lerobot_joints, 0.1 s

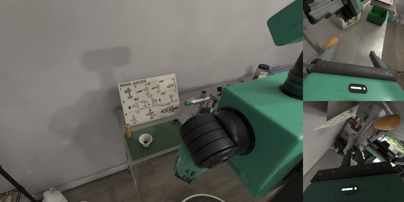R joints 48 57 -75 80 -8 69 16, 561 -251 146, 0 100 0, -68 0 -73, 19. L joints 16 -7 -49 89 -149 50 -28, 481 -266 50, 27 -81 -52, -95 -31 -1, 110. Torso joints 768. Base. Camera -125 473 796, 75 -29 -60, -37 -93 -1
{"right_j1.pos": 47.6, "right_j2.pos": 57.0, "right_j3.pos": -75.4, "right_j4.pos": 79.6, "right_j5.pos": -8.4, "right_j6.pos": 68.5, "right_j7.pos": 15.5, "right_grip.pos": 17, "left_j1.pos": 15.6, "left_j2.pos": -7.5, "left_j3.pos": -48.6, "left_j4.pos": 88.6, "left_j5.pos": -149.4, "left_j6.pos": 50.0, "left_j7.pos": -27.8, "left_grip.pos": 100, "t1.pos": 768.2, "forward.pos": 0.0, "left.pos": 0.0, "turn_left.pos": 0.0}

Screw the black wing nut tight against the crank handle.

{"right_j1.pos": 46.5, "right_j2.pos": 56.9, "right_j3.pos": -73.7, "right_j4.pos": 79.5, "right_j5.pos": -9.7, "right_j6.pos": 68.8, "right_j7.pos": 8.8, "right_grip.pos": 48, "left_j1.pos": 15.5, "left_j2.pos": -7.5, "left_j3.pos": -48.6, "left_j4.pos": 88.6, "left_j5.pos": -149.4, "left_j6.pos": 50.0, "left_j7.pos": -27.8, "left_grip.pos": 100, "t1.pos": 768.1, "forward.pos": 0.0, "left.pos": 0.0, "turn_left.pos": 0.0}
